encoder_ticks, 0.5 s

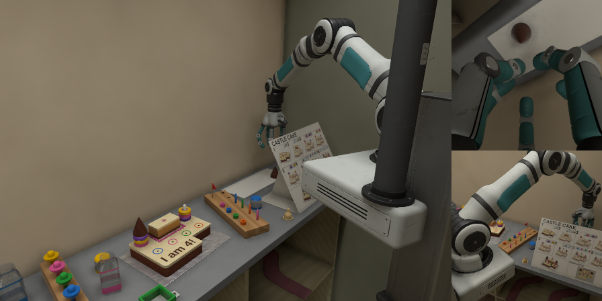R joints 5 53 70 0 57 -34, 724 -52 1019, -1 0 -100, 88 48 0, 52, tips 0 -16 146, 23 -7 147, 26 36 147, -24 33 147, -21 -7 146. Torso joints 809. Camera -439 674 1441, 87 -37 -31, -40 -92 -1
2100,2647,2848,2050,2700,1666,52,0,-16,146,23,-7,147,26,36,147,-24,33,147,-21,-7,146,809

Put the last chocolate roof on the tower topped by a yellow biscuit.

2127,2771,2760,2048,2660,1640,52,0,-16,147,23,-7,146,27,36,147,-25,33,146,-21,-7,146,809
